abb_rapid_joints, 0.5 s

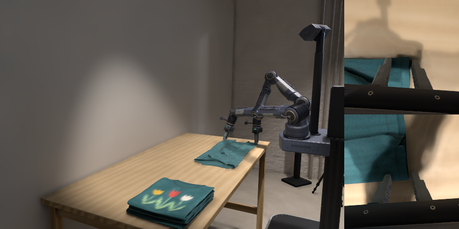R joints 9 49 5 117 -55 24 46, 384 -189 27, -4 7 -100, 0 -100 -7, 36. L joints -33 108 24 4 -56 69 42, 640 -178 29, 31 7 -95, 0 -100 -7, 36. Torso joints 584. Base. Camera -118 2117 604, 48 -87 -16, -88 -48 0
T_ROB_R: MoveAbsJ [9.2,48.7,4.6,116.9,-54.5,24.4,46.1], vmax, fine, tool0;
T_ROB_R: g_MoveTo 36.3;
T_ROB_L: MoveAbsJ [-32.7,108.2,23.9,4.0,-56.5,69.2,42.4], vmax, fine, tool0;
T_ROB_L: g_MoveTo 35.8;
Set_torso [584.0];
Set_base [0.0,0.0,0.0];

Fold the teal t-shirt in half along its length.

T_ROB_R: MoveAbsJ [8.4,51.1,2.8,116.1,-55.9,22.4,47.4], vmax, fine, tool0;
T_ROB_L: MoveAbsJ [-33.2,111.1,24.0,0.0,-56.0,69.1,41.0], vmax, fine, tool0;
Set_base [0.0,-0.2,0.0];
